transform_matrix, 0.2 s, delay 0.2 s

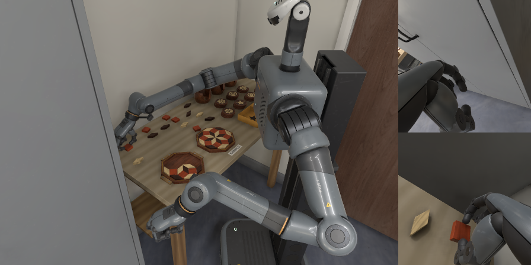R 687 -127 50, 1 0 -100, 73 68 0, 16, tips 17 24 108, 26 67 109, 6 45 64, -13 42 57. L 446 364 106, 0 1 -100, -98 -18 -1, 13, tips 17 -26 108, 26 -67 109, 6 -44 74, -13 -40 67. Base. Camera 331 872 868, 2 -80 -59, -100 -1 -1
right matrix: -0.684 0.729 0.009 0.687 0.729 0.684 -0.004 -0.127 -0.009 0.004 -1.000 0.050; gripper: 0.016; thumb: 0.017 0.024 0.108; index: 0.026 0.067 0.109; middle: 0.006 0.045 0.064; ring: -0.013 0.042 0.057
left matrix: 0.179 -0.984 0.004 0.446 -0.984 -0.179 0.010 0.364 -0.009 -0.005 -1.000 0.106; gripper: 0.013; thumb: 0.017 -0.026 0.108; index: 0.026 -0.067 0.109; middle: 0.006 -0.044 0.074; ring: -0.013 -0.040 0.067
base: 0.000 0.000 0.000

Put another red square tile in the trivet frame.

right matrix: -0.660 0.751 0.001 0.586 0.751 0.660 0.001 -0.103 0.000 0.002 -1.000 0.051; gripper: 0.001; thumb: 0.018 0.031 0.106; index: 0.025 0.060 0.107; ring: -0.013 0.041 0.057
left matrix: 0.179 -0.984 0.004 0.446 -0.984 -0.179 0.011 0.364 -0.010 -0.006 -1.000 0.106; index: 0.025 -0.067 0.109; middle: 0.006 -0.044 0.075
